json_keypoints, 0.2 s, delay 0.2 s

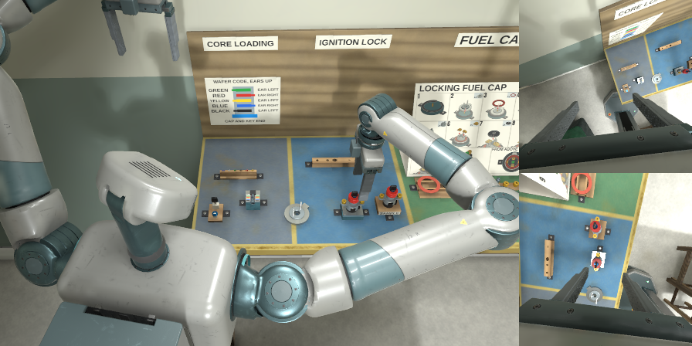R 505 -389 178, 1 0 -100, -98 -20 -1, 80. L 560 173 501, 0 0 -100, 0 -100 0, 128. Base. Camera -317 -287 1133, 64 14 -75, 19 -98 -2
{"right": {"points": [504.5, -389.3, 298.2, 554.1, -379.0, 178.5, 456.3, -399.3, 177.9]}, "left": {"points": [559.9, 173.0, 620.9, 559.6, 99.1, 500.8, 559.6, 247.1, 500.9]}, "base": [0.0, 0.0, 0.000]}

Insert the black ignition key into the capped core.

{"right": {"points": [486.9, -392.4, 313.5, 535.7, -382.2, 193.4, 437.9, -402.4, 193.5]}, "left": {"points": [560.4, 173.0, 620.7, 560.0, 99.1, 500.6, 560.0, 247.1, 500.7]}, "base": [0.1, 0.0, 0.000]}
